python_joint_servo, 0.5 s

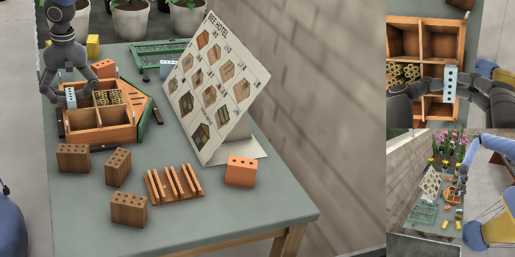R joints 87 66 -120 130 -65 -22 -21, 470 -377 84, 0 0 -100, -99 16 0, 18, tips 0 -22 158, 15 19 159, -15 19 160. Torso joints 899. Base. Camera 281 -1409 754, 40 69 -60, 89 -45 7
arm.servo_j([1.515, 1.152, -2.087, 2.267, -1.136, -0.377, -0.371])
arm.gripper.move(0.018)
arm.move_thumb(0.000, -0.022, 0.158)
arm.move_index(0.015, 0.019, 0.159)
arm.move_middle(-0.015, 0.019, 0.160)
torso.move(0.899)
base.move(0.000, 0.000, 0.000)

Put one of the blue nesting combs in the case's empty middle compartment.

arm.servo_j([1.509, 1.146, -2.105, 2.256, -1.112, -0.388, -0.383])
arm.gripper.move(0.004)
arm.move_thumb(0.000, -0.009, 0.151)
arm.move_index(0.015, 0.006, 0.153)
arm.move_middle(-0.015, 0.006, 0.153)
torso.move(0.896)
